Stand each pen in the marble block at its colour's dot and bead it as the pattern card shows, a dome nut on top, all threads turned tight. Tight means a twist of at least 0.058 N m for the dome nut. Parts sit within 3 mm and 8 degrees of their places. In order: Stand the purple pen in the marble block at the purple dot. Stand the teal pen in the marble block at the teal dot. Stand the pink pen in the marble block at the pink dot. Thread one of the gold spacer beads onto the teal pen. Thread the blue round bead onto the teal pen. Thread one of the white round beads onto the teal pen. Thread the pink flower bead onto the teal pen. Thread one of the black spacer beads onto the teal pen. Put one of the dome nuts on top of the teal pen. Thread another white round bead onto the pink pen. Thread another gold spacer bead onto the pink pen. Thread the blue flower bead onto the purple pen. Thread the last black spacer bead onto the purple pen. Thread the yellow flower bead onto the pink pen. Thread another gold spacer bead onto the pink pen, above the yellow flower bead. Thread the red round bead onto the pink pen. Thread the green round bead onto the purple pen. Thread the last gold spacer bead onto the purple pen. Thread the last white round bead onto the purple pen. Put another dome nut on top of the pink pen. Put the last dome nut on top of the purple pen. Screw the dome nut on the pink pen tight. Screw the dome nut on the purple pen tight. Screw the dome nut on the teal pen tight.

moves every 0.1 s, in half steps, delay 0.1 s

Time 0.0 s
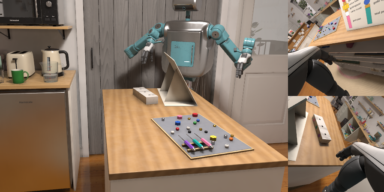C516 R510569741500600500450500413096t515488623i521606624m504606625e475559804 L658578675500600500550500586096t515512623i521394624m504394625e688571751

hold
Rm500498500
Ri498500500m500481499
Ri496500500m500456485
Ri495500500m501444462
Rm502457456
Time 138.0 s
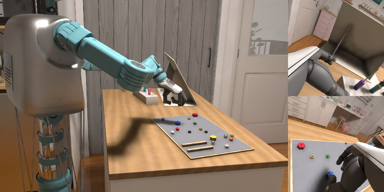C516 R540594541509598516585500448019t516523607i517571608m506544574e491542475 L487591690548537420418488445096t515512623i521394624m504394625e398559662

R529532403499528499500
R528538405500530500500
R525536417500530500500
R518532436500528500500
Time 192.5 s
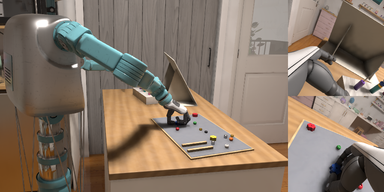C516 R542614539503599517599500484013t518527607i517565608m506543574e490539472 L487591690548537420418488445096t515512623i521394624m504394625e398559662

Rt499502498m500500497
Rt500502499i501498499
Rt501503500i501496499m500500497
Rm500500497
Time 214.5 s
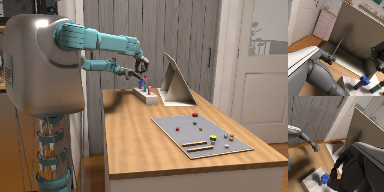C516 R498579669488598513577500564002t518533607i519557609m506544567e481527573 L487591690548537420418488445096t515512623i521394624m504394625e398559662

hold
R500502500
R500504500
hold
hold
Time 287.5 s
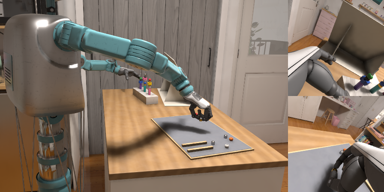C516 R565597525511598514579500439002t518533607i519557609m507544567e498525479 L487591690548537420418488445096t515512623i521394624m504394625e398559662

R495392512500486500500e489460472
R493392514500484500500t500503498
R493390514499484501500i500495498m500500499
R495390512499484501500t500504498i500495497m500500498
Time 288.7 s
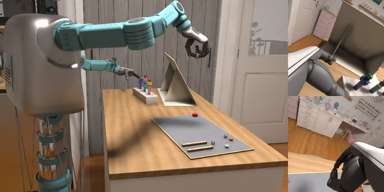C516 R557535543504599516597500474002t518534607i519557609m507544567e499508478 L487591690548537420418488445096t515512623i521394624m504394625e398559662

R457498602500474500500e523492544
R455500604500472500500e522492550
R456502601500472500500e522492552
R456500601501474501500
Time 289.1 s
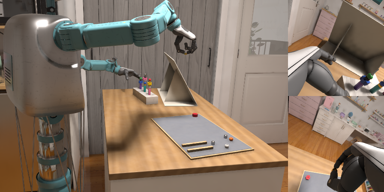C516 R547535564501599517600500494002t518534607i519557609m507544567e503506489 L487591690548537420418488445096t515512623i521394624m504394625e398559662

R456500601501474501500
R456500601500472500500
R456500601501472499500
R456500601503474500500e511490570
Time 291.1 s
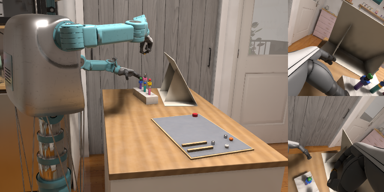C516 R503553662486598510561501579003t518533607i519557608m507545563e490513565 L487591690548537420418488445096t515512623i521394624m504394625e398559662

R492608521501484499500
R493598519501484499500t500503498i500496498m500500501
R493582517500488500500i501496498e478538514
R494556511500492500500t500504498e484522512
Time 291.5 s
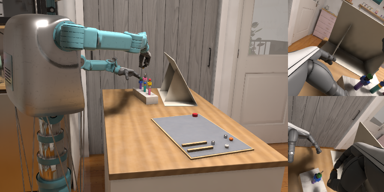C516 R501573666485598509552500585003t518533607i518557608m507545563e486524568 L487591690548537420418488445096t515512623i521394624m504394625e398559662

R498526504t500504497i501495497
Rt500503498i500496498
Rt500502498i500497498m500499502
Rm500499503
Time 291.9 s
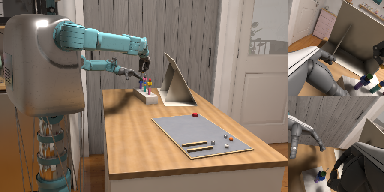C516 R500577666485599509551500586003t518533607i518557608m507545564e485526569 L487591690548537420418488445096t515512623i521394624m504394625e398559662

R496498504
R491498508m500500502
R487500512501498501500
R487500512
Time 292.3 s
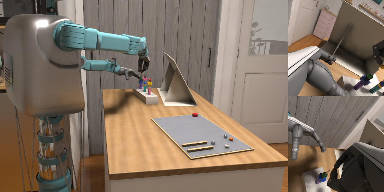C516 R499577668485598509550500586002t518533607i518557608m507544567e484526570 L487591690548537420418488445096t515512623i521394624m504394625e398559662

R490502509
R496502504
R500506500
R501506499
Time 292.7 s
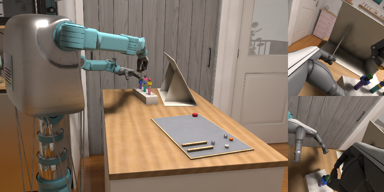C516 R497577669484598509550500587002t518533607i518557608m507544567e483526571 L487591690548537420418488445096t515512623i521394624m504394625e398559662

R500508500
R500508500
R500506500
hold
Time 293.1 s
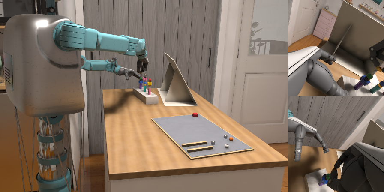C516 R497579669484598509550500587002t518533607i518557608m507544567e483527571 L487591690548537420418488445096t515512623i521394624m504394625e398559662

hold
hold
R500512500
R500524500
R500528500
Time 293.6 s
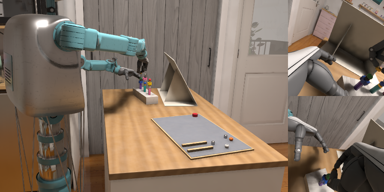C516 R497580669484598509550500587002t518533607i518557608m507544567e482528572 L487591690548537420418488445096t515512623i521394624m504394625e398559662

R499522501
hold
R499504499
hold
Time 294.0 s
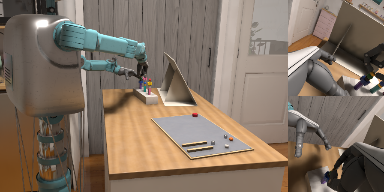C516 R497584669484598509550500587002t518533607i518557608m507544567e481530572 L487591690548537420418488445096t515512623i521394624m504394625e398559662

hold
hold
Rt500501500i500498499
Rt500500501i500499500
Rt500499500i500501500
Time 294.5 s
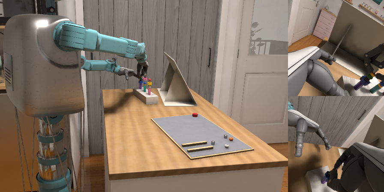C516 R497584669484598509550500587002t518533607i518557608m507544567e481530572 L487591690548537420418488445096t515512623i521394624m504394625e398559662

Rt500498500i500502500
Rt500497500i499505500m500500501
Rt499492500i499510500m500500502
Rt499495499i499508499
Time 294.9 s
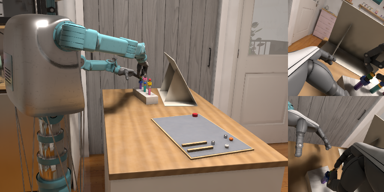C516 R497584669484598509550500587006t518531607i518560608m507544568e481530572 L487591690548537420418488445096t515512623i521394624m504394625e398559662

Rm500499505
Rm500499505
hold
R501486501
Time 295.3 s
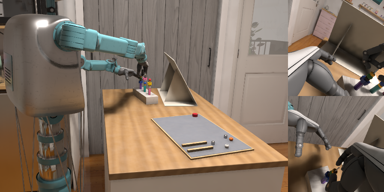C516 R497584669484598509550500587013t517527606i517567607m507543573e481530572 L487591690548537420418488445096t515512623i521394624m504394625e398559662

R501460501
R500438500
R499428499
R502428496500504500500
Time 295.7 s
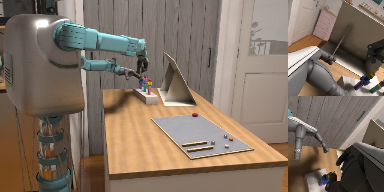C516 R497575669484598509550500587013t517527606i517567607m507543574e484524571 L487591690548537420418488445096t515512623i521394624m504394625e398559662

R503432492500512500500e516458488
R505434485500522500500m500500501e519454486
R508432479500532500500
R510430475500536500500
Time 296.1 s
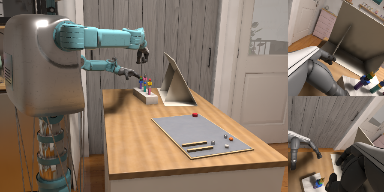C516 R498560667486598511560500580013t517527606i517567607m507543574e487515568 L487591690548537420418488445096t515512623i521394624m504394625e398559662

R510428472500538500500
R509428474499538501500
R510430472499538501500
R512438465499536499500
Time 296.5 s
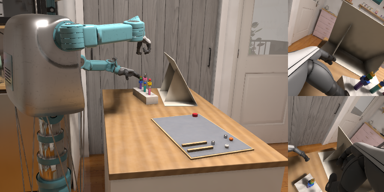C516 R501545661489598515580500560013t517527606i517567607m507543574e489506566 L487591690548537420418488445096t515512623i521394624m504394625e398559662

R517450456499536499500
R525464438500534500500e524470463
R535480416499530501500e539478441
R540492400499528501500e546488428
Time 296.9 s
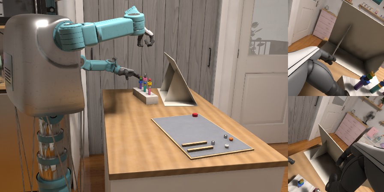C516 R505535650494598517593499538013t517527606i517567607m507543574e494500558 L487591690548537420418488445096t515512623i521394624m504394625e398558662

R540500398499528501500
R540500398499528501500
R542502399497528500500
R543502398497528500500e524496425
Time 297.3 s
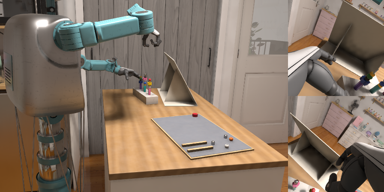C516 R514534628497598518598500517013t517527606i517567607m507543574e503500541 L487591690548537420418488445096t515512623i521394624m504394625e398558662

R542502396499528501500
R542500396499528501500
R540502398499528501500
R540502398499528501500
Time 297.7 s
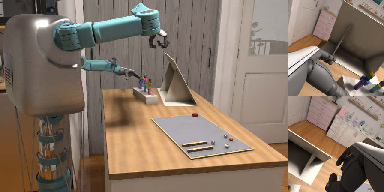C516 R524534606501598518600499496013t517527606i517567607m507543574e507501525 L487591690548537420418488445096t515512623i521394624m504394625e398559662

R542502399499528501500e505504427
R542500399499528501500e500502428
R540500398499528501500e496502429
R540500398497528500500e493504429
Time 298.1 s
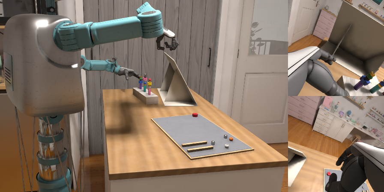C516 R533534585504598518597500476013t517527606i517567607m507543574e507502508 L487591690548537420418488445096t515512623i521394624m504394625e398559662

R542500399497530500500
R542500399500530500500
R542500399500528500500
R542500399500528500500
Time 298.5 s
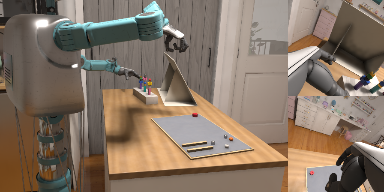C516 R542535563508598516589500455013t517527606i517567607m507543574e505504494 L487591690548537420418488445096t515512623i521394624m504394625e398559662

R540500398497528500500
R540500398497528500500e479504449
R542500399500528500500e478502450
R542500399500530500500
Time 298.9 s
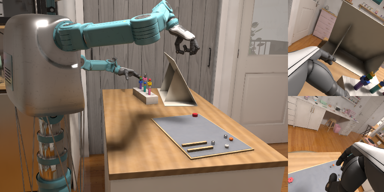C516 R551535541511599513578500438013t517527606i517567607m507543574e501505483 L487591690548537420418488445096t515512623i521394624m504394625e398559662

R542500399499530499500
R542500399499528499500
R542500399500528500500
R542500399500528500500
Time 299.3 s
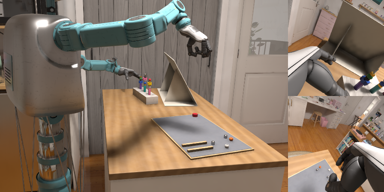C516 R561534519513598511563500423013t517527606i517567607m507543574e497507476 L487591690548537420418488445096t515512623i521394624m504394625e398559662

R542500399499528499500
R540512403499528499500
R537530409499528499500
R529556427499524499500
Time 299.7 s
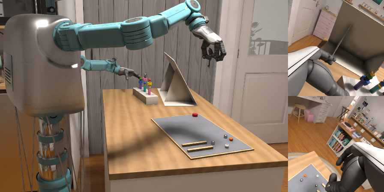C516 R570536498515598508546500411013t517527606i517567607m507543574e495509473 L487591690548537420418488445096t515512623i521394624m504394625e398559662

R520584453499518499500
R512602474500514500500e495518491
R507608481500512500500e497518497
R507608483499510499500e501520501
